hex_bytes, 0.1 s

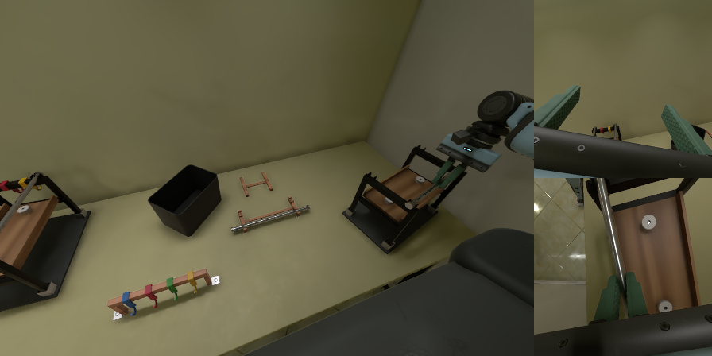R 486 419 418, -25 96 -16, -54 0 84, 11. L -488 20 85, -23 7 97, 91 37 19, 110. Base. Head -20 44. Camera 638, 0 70 72, 100 0 0

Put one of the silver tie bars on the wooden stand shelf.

7F680581880982980BFF8800800800800800800000800800800800800
